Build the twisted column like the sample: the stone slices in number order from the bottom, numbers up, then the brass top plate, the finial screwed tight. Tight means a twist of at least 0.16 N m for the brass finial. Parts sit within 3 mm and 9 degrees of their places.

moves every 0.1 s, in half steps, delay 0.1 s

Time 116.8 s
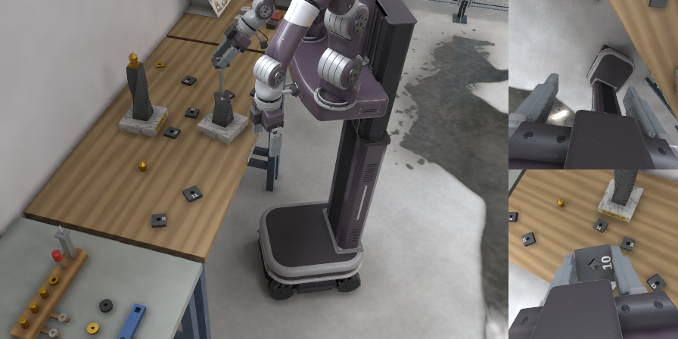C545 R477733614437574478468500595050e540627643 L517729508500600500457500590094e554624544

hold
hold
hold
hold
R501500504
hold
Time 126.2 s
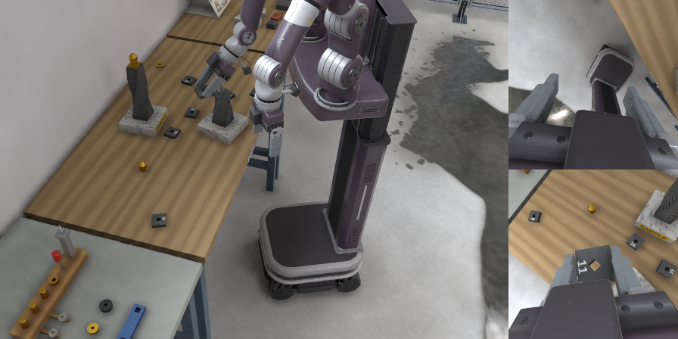C545 R468735592440574470455500589049e528634629 L517730508500600501457499590094e554624544

R537436589502506499500
R538464591
R532496578e530484538 Le500502500
R524518564502504499500
R514522544
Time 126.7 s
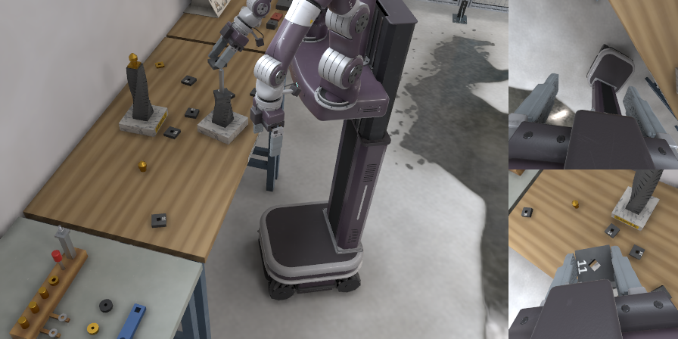C545 R476730611439574471458500591049e540627644 L517729509500600500457500590094e554624544

R511516529
R506506515
R505500506
hold
hold
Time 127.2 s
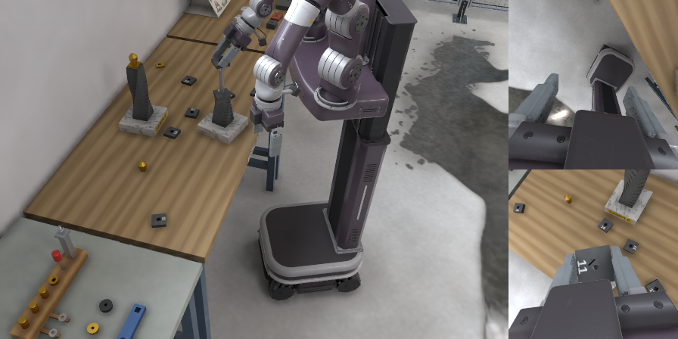C545 R477733615439574472458500591049e540627645 L517729509500600500457500590094e554624544

hold
hold
hold
R500500500
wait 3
R501506502500500503500
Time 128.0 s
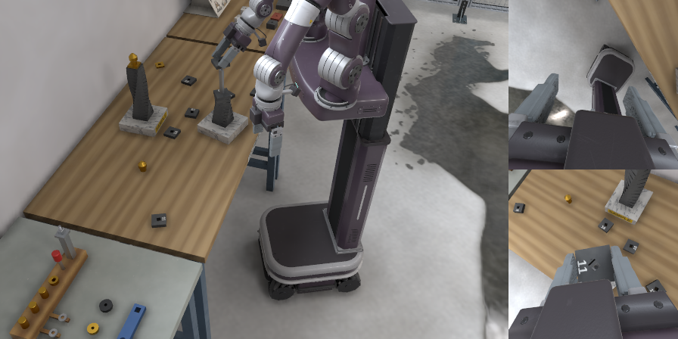C545 R477733614439575472458500591049e540627644 L517729508500600500457500590094e554624544

R501516502498498504500
R501520502
R503522500
R503522500
R501528502
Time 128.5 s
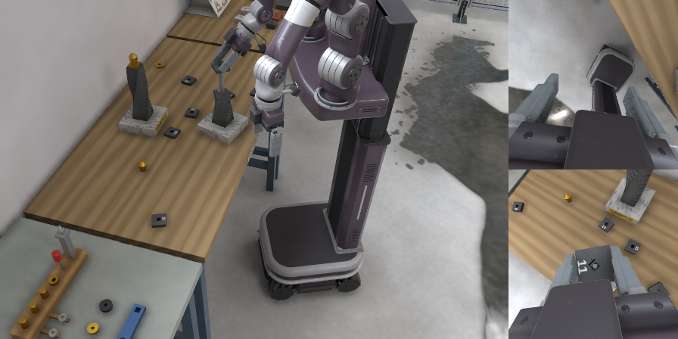C545 R477738614438573471458500591049e534631642 L517729509500600500457500590094e554624544

R501558502
R500588500
R500588500
R501578502
R501554502
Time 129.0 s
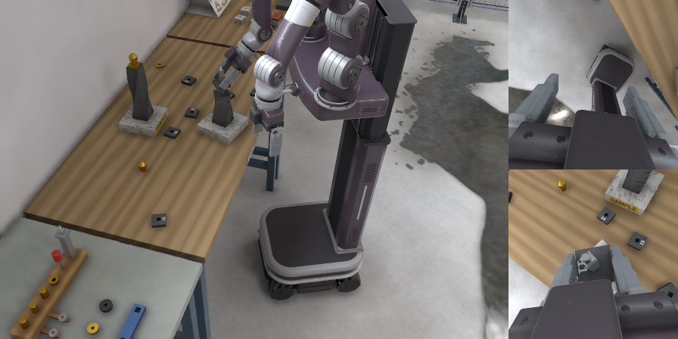C545 R477758614438573471458500591049e517647633 L517729509500600500457500590094e554624544

R501530502500500500517
R501512502
R503504500
hold
hold
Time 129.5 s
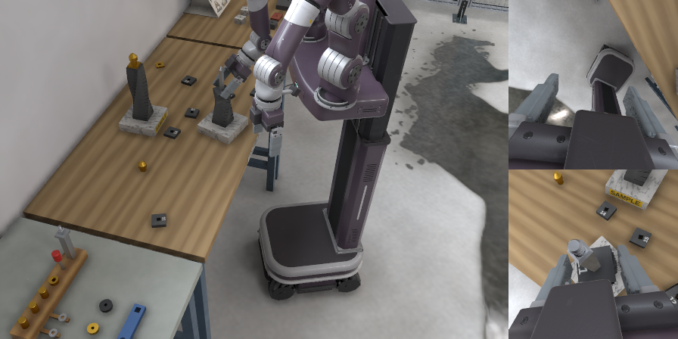C545 R477763614438573471458500591066e514651631 L517729508500600500457500590094e554624544

hold
R514486509e504486502 Le500502500
R530476521
R534482544500498500500
R532498571502496499500
R513522587502494499500
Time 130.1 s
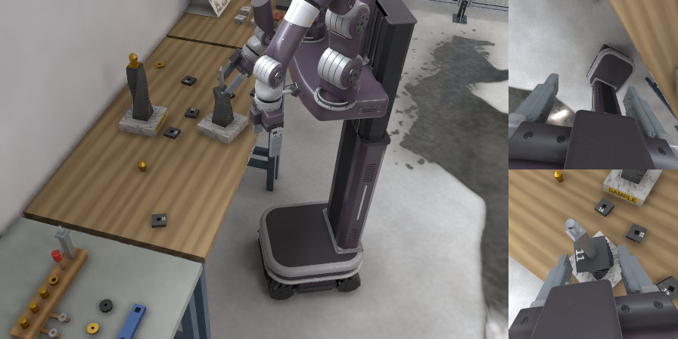C545 R483760621439573470456500590066e514648640 L517730508500600501457499590094e554624544

R496544590500492500500
R486558594500492500500
R484562598502490499500
R489564597502486499500
R495568592502482499500
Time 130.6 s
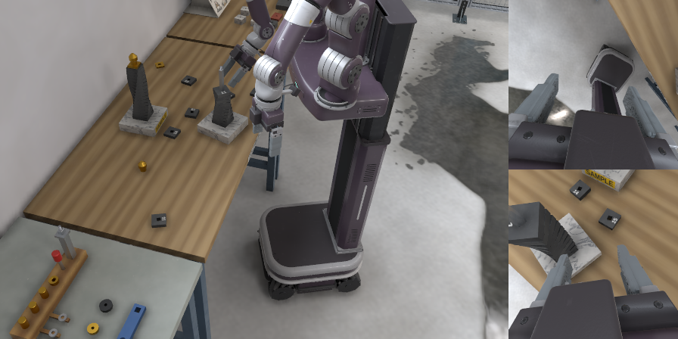C545 R480776649443574463446500584066e504665675 L517729509500600500457499590094e554624544

R506572580502478499500
R512572565502474499500
R511566546502476499500
R504558529503482498500
R499544516503490498500
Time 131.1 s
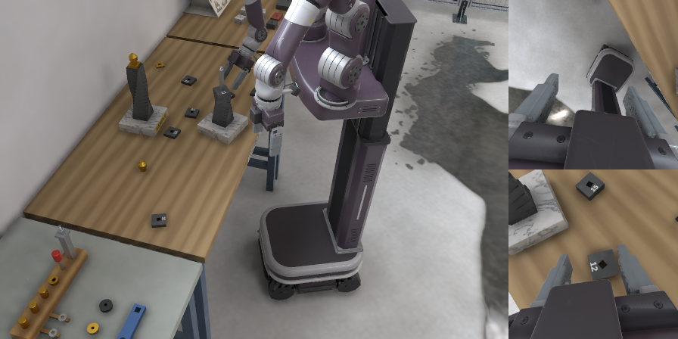C545 R482793664452574452430500571066e506683696 L517729509500600500457500590094e554624544

R497528507
hold
R502500499
R502498499
hold
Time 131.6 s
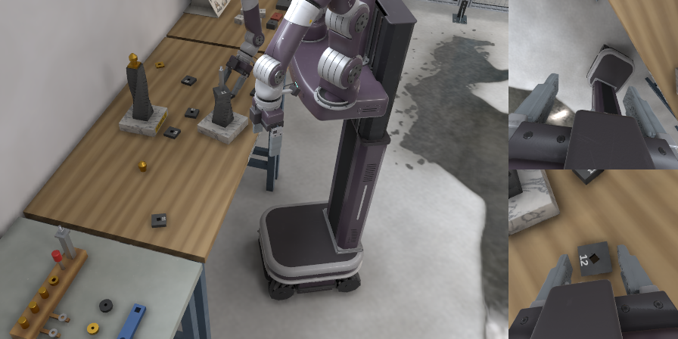C545 R481799666454574452428500569066e505687697 L517729509500600500457500590094e554624544

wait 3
R502498499
hold
hold
R494516492500498500500
R489532485
R492526489
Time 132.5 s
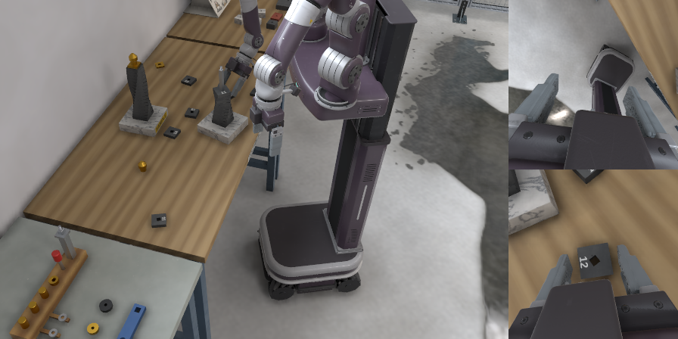C545 R480803664454575451427500569066e503690695 L517729509500600500457500590094e554624544

R496510495
hold
hold
R502498499501500502473
hold
